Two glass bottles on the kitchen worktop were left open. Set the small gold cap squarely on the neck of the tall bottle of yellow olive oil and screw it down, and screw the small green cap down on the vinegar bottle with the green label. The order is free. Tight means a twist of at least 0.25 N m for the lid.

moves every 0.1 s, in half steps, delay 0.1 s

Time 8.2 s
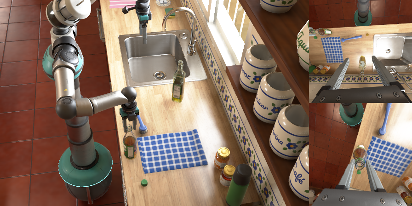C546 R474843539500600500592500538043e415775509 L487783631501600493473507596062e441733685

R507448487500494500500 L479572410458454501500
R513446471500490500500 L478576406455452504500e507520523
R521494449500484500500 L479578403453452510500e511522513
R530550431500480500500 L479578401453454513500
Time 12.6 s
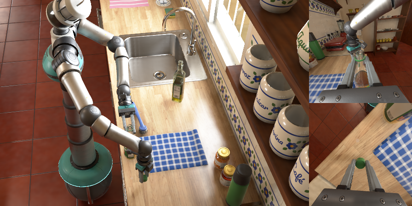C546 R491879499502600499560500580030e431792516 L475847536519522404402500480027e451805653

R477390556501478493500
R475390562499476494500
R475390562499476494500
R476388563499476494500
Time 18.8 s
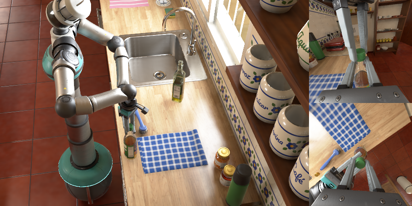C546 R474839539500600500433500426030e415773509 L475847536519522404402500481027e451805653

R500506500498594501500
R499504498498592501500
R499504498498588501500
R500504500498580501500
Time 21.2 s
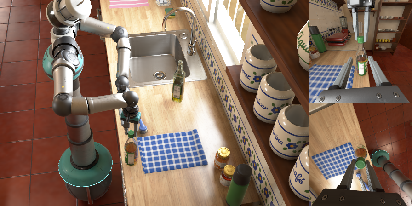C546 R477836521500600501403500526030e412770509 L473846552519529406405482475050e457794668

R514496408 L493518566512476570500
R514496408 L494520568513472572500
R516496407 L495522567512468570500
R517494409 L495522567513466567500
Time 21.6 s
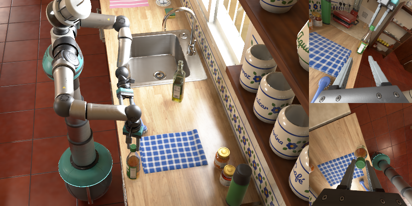C546 R480836503500600501403499526030e414772509 L472849565518544412427446458050e458786674

R516494411 L495520570515462566500
R515494414 L495520570514458564500
R513502428497500499500 L495522567515456562500
R510508444 L495522570515452562500
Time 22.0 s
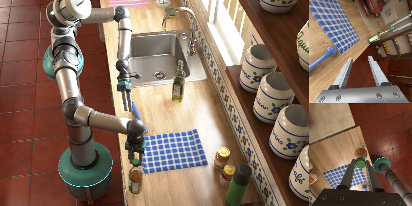C546 R484836482500600501403500526030e425780512 L470854581516562423482426436050e458772679

R506510463 L495520570515450557500
R503508479 L493520571516448555500
R503506492 L494518572517446552500
R501504497 L495518572518444549500
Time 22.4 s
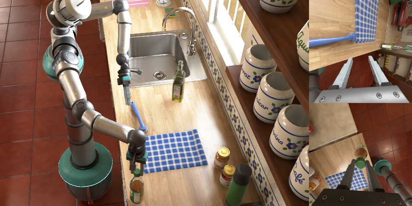C546 R485839475500600500403500526030e430783514 L469858596513576436538437432050e456761680

L495520570519442547500
R500502500 L495518567519442542500
L496514551513454531500
R501502502 L496510533510470520500
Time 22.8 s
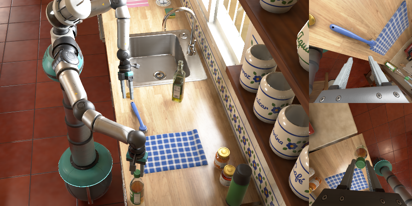C546 R485839475500600500404500526030e430783514 L468862611510587451579463451050e454753676

L499508525509478513500
L500506522508480512500e498492496
L498506523506480513500e500500509
L497506526507476514500e499500512
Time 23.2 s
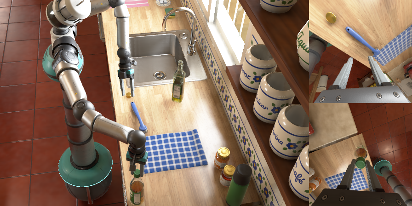C546 R485839475500600500404500526030e430783514 L468863615509590457589474463050e453751674

L497510544513458521500e500508527
L496516558518442527500e501524555
L495520570521432528500e501544573
L495522572521428525500e498554577
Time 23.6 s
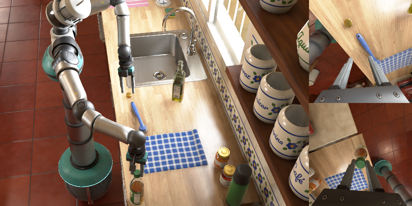C546 R485839475500600500404500526030e430783514 L467866626506595470600492496050e453756685

L495524567523428520500e496562569
L495528563524428517500e495566556
L498532555522432513500e495570543
L499536543521438510500e496570529
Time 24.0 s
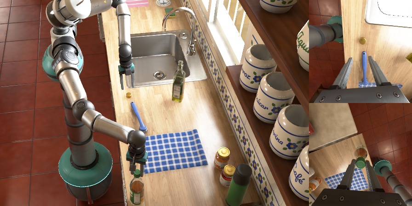C546 R485839475500600500403500526030e430783514 L466871640503599489588503547050e452769698

L499530525517454507500e499558512
L499522512511470504500e503534496
L502510504505484502500e502514495
hold
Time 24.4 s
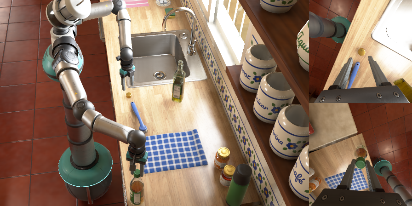C546 R485839475500600500403500526030e430783514 L465877645500600499570500572050e452778699

hold
hold
R500496500
hold
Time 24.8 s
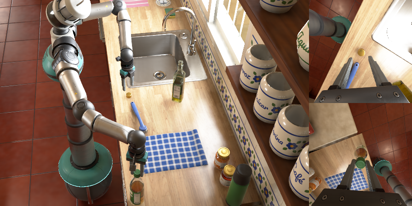C546 R485839475500600500403500526030e430783514 L465877645500600500569500572050e452778699

L500500500
hold
hold
hold
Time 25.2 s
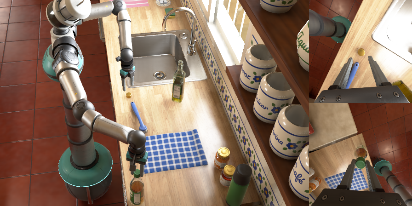C546 R485839475500600500403500526030e430783514 L465877645500600500569500572050e452778699

hold
hold
hold
R500500500500500500520
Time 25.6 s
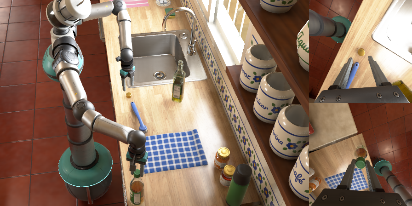C546 R485839475500600500403500526030e430783514 L465877645500600500569500572050e452778699

hold
R499500503
hold
hold
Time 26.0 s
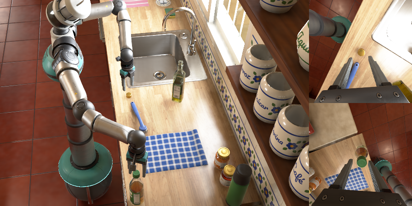C546 R485839475500600500403500526050e430783514 L465877645500600500569500572050e452778699

hold
R502492499
R502476499
R505452511
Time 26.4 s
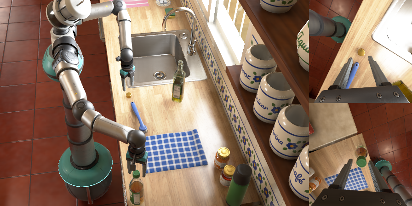C546 R485838475500600500403500526050e430783514 L465877645500600500569500572050e452778699

R509430531502496499500
R518438563505484493500
R526472601512466487500
R531500625517452480500
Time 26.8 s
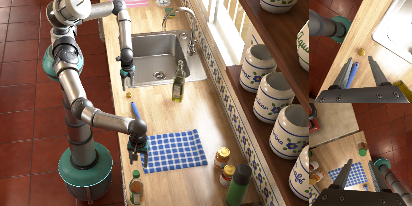C546 R487827482503600501402502521050e428780513 L465877645500600500569500572050e452778699

R532510636519442475500
R533510638519438470500
R534510640517436467500
R535508637515438463500
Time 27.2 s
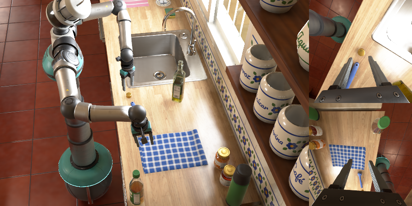C546 R494827509516598515403519482050e418775510 L465877645500600500569500572050e452778699

R536506634512438461500
R537506636508440458500
R537506636506442454500
R534504635504444451500
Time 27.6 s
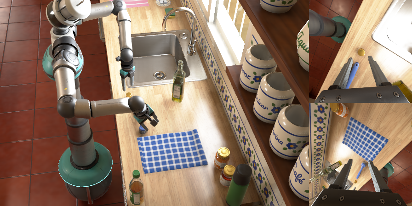C546 R502828541533588534434547442050e417774510 L465877645500600500569500572050e452778699

R535502637501446448500
R535502637498448447500
R536502634497450445500
R535502632494454443500
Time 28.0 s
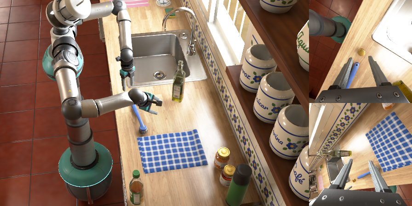C546 R510829570546573550482563424050e423781511 L465877645500600500569500572050e452778699

R532502631493458441500e549548522
R532500631490460440500e553556530
R535498632488464436500e558564540
R533500629488468436500e557574552
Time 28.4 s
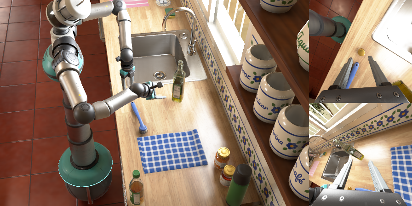C546 R516830595556557560527556422050e432790516 L465877645500600500569500572050e452778699

R535498628488470435500
R536502616486476436500
R538504602485482438500
R537504578486486449500
